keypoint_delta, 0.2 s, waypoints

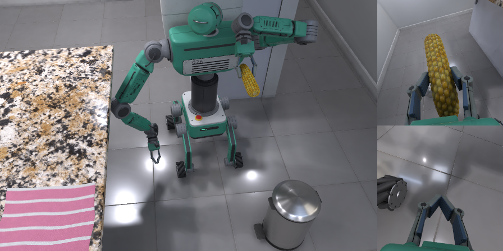R -203 1795 1333, 16 71 -68, -97 0 -23, 0. L 238 901 1112, 7 58 -81, -100 0 -8, 44. Base. Camera 1951, 0 74 68, 100 0 0

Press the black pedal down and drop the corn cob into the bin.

R500500500500500500500500500 L500500500505499500494499499 B528491559
